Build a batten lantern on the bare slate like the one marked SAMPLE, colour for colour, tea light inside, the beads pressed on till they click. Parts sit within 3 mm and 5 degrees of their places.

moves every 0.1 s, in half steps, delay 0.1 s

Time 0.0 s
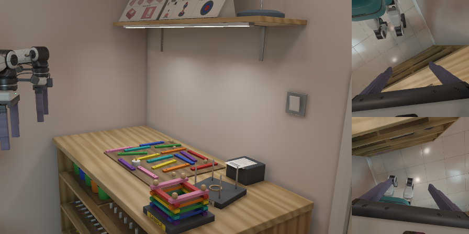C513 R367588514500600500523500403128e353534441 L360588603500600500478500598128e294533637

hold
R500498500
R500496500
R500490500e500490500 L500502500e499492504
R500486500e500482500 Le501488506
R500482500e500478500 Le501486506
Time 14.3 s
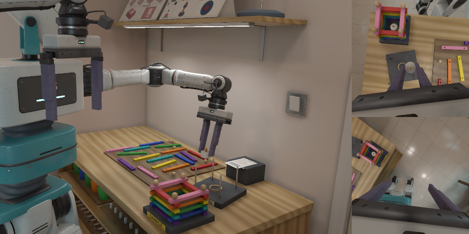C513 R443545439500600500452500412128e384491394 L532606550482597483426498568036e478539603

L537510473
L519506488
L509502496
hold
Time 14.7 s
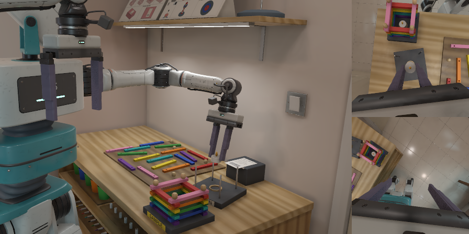C513 R443545439500600500452500412128e384491394 L539608545483597482425499567036e485539593

hold
L500502500
hold
L500502500
L502512501
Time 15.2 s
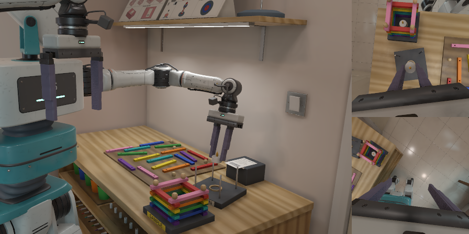C513 R443545439500600500452500412128e384491394 L540608545483597482425499566036e485539593

L503526502
L503548502
L502566501501500498500
L500574500
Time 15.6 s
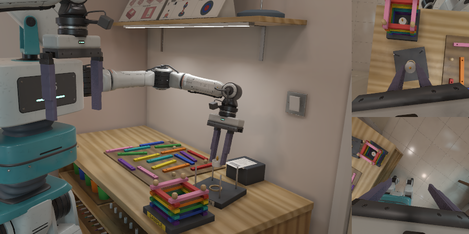C513 R443545439500600500452500412128e384491394 L540614545483597482425499567036e486541592

L500570500
L500560500
L500548500
L500534500
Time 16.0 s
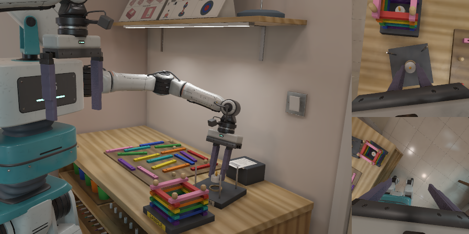C513 R443545439500600500452500412128e384491394 L540629545484597483425499567036e487546590

L500522500
L500516500
L500514500
hold
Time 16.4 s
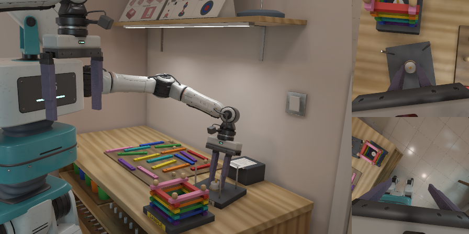C513 R443545439500600500452500412128e384491394 L540635545484597483425500566036e487548589

L500502500
hold
hold
L500502500500500500512
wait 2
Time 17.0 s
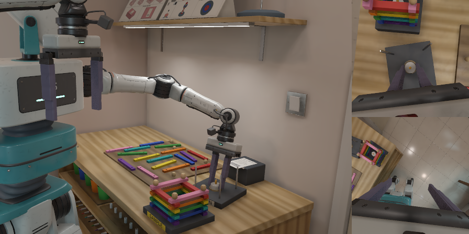C513 R442545439500600500452500412128e384491394 L540635545484597483425500566036e487548589

hold
L500492500
L500474500
L502448501500498500500
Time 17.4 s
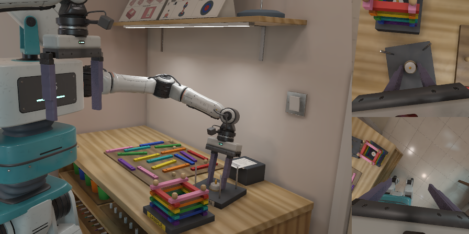C513 R443545439500600500452500412128e384491394 L540633545484597483425500566048e487548590

L500422504500494500500
Re502500501 L495408516501488498500e483462532
L490406536504478498500
L485422561505472499479
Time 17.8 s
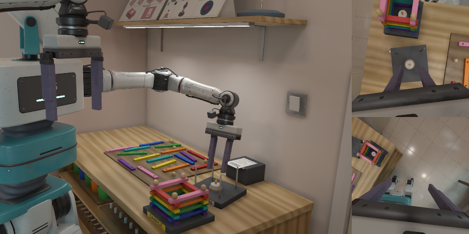C513 R443545439500600500452500412128e384491394 L540617548486597482421500561048e485542594

L480446584505470499500
L477468598505470499500
L478484603505472499500
L477494605505472499500
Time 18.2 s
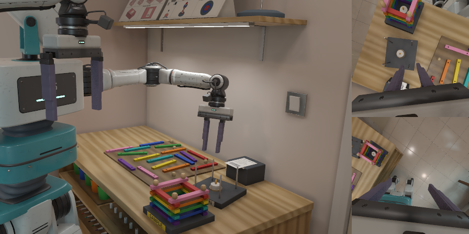C513 R443545439500600500452500412128e384491394 L535607566492598484409500542032e474539607

L477500605505470499500
L474502606505470499500
L474500606507472500500
L475500604507472500500
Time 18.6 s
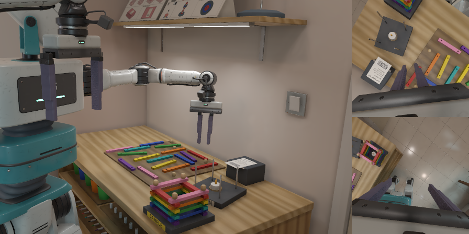C513 R443545439500600500452500412128e384491394 L529606592497599487402500518027e458541620

L475500604507470500500
L476500607507470500500
L477502605507472500500e464512513
L476510602506472501500
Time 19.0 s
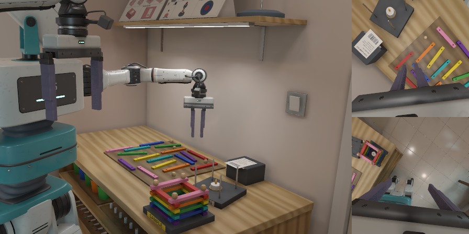C513 R443545439500600500452500412128e384491394 L525606612500600491400500498027e451542624

L477524601506470501500
L480544593508470502500
L483566576508470502500
L489582554507472500500
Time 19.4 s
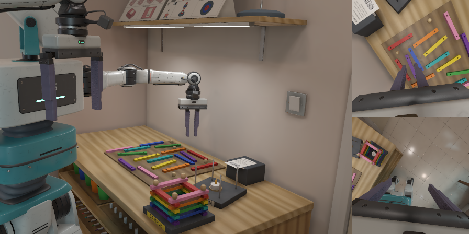C513 R442545439500600500452500412128e384491394 L520613633500600495403499476027e446543626

L493590535507474500500
L496578519506478501500
L499556506503484502500
L499532502502490501500
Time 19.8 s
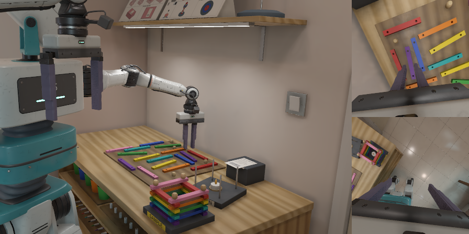C513 R443545439500600500452500412128e384491394 L518632640499600500410499457027e449543624

L500516500
hold
hold
L500500500
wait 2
L498514499501498498500
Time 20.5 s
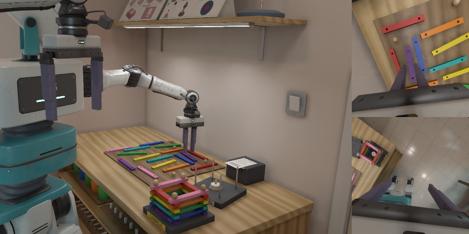C513 R443545439500600500452500412128e384491394 L518634640499600500410499456027e449543624

Re501500498 L498526499e497508501
L497526501
L500520500
L500516500
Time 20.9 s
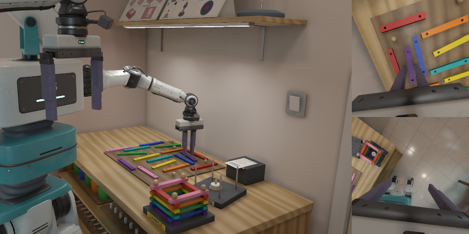C513 R443545439500600500452500412128e384491394 L518638640500600500411500455027e450544624

L501510498
hold
hold
L499500502
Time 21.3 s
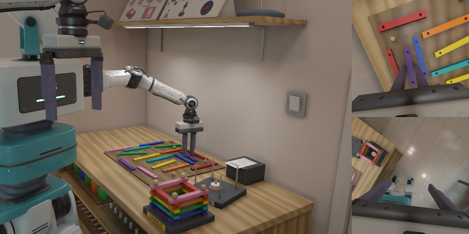C513 R443545439500600500452500412128e384491394 L518641640500600500411500455027e451544624

L499500502500500500473
hold
L500500500
hold
hold
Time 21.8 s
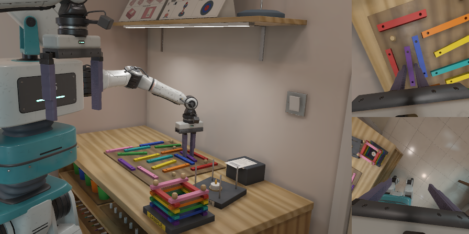C513 R443545439500600500452500412128e384491394 L518641640500600500411500455020e451544624

hold
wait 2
L501482498
L502462497
L506434482500496500500
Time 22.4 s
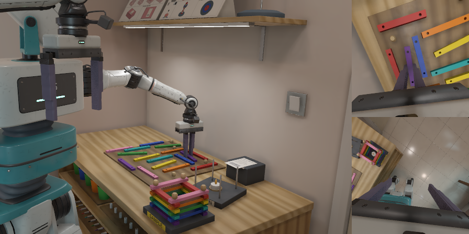C513 R443545439500600500452500412128e384491394 L518639640500600500411500455017e450544624

L512412468500492500500
L518406450500490500500
L525414435500488500500
L530434418500488500500
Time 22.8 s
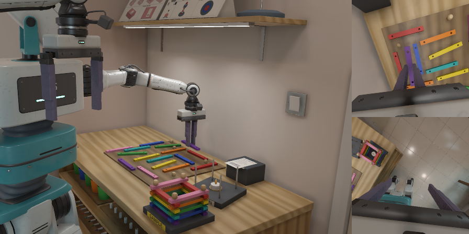C513 R442545439500600500452500412128e384491394 L520622633501600501413501451017e446543625

L536454405499488502500
L538470397499488502500
L540482394500488500500
L541490392498488499500
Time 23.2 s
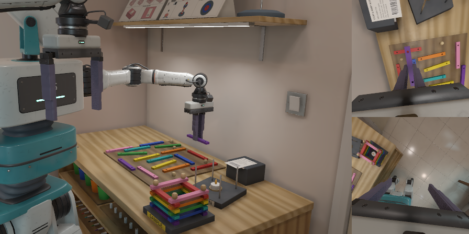C513 R443545439500600500452500412128e384491394 L528611614500600501418500443017e453542622

L540496394498488499500
L539498393500488500500
Re498500499 L539500393500488500500e561488453
L540502394498488499500
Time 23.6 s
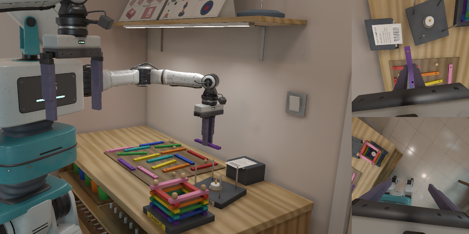C513 R443545439500600500452500412128e384491394 L536610590500600501424501435017e466541615

L542504395498488499500
L537510399500488500500
L536510405498488499500
L527508428498492499500
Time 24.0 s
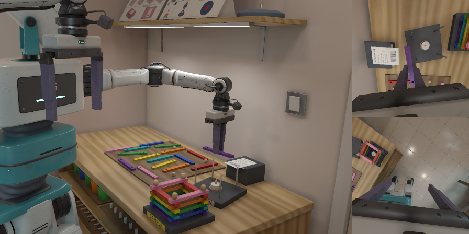C513 R443545439500600500452500412128e384491394 L545611567499600501430500429017e479539602

L517508452498494499500
L510506476
L506502490
L502500497
